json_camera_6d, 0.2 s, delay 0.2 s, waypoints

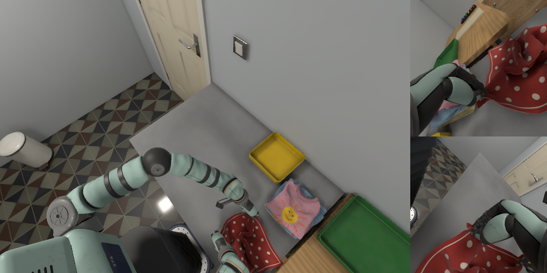R 54 424 791, 10 45 89, -43 -78 45, 0, tips 12 37 103, 15 48 105, 4 46 104. L 186 325 828, 15 49 86, -78 -48 41, 0, tips 12 -42 101, 18 -40 103, 3 -44 105. Base. Camera 983, -11 -47 -88
{"right": {"position": [0.054, 0.424, 0.791], "rotation": [-0.898, 0.425, -0.115, -0.429, -0.783, 0.450], "gripper": 0.000, "thumb": [0.012, 0.037, 0.103], "index": [0.015, 0.048, 0.105], "middle": [0.004, 0.046, 0.104]}, "left": {"position": [0.186, 0.325, 0.828], "rotation": [-0.612, 0.726, -0.313, -0.777, -0.479, 0.408], "gripper": 0.000, "thumb": [0.012, -0.042, 0.101], "index": [0.018, -0.040, 0.103], "middle": [0.003, -0.044, 0.105]}, "base": [0.000, 0.000, 0.000]}

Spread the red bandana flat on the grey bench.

{"right": {"position": [0.045, 0.401, 0.777], "rotation": [-0.899, 0.423, -0.115, -0.427, -0.784, 0.450], "gripper": 0.000, "thumb": [0.016, 0.057, 0.092], "index": [0.017, 0.031, 0.097], "middle": [0.004, 0.040, 0.101]}, "left": {"position": [0.179, 0.295, 0.820], "rotation": [-0.621, 0.721, -0.308, -0.770, -0.487, 0.412], "gripper": 0.000, "thumb": [0.016, -0.057, 0.092], "index": [0.016, -0.028, 0.096], "middle": [0.004, -0.036, 0.101]}, "base": [0.000, 0.000, 0.000]}
